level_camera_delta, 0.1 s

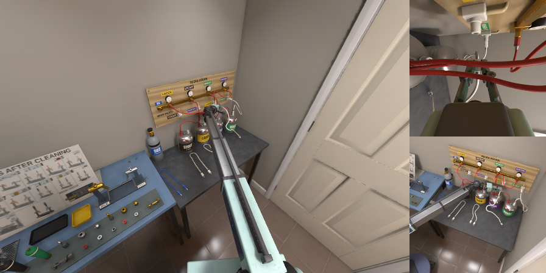R 139 547 1130, 52 19 83, 16 -98 12, 15. Head -4 38. Camera 865, 0 62 79, 100 0 0

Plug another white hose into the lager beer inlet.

R489501515500500500485 E499500
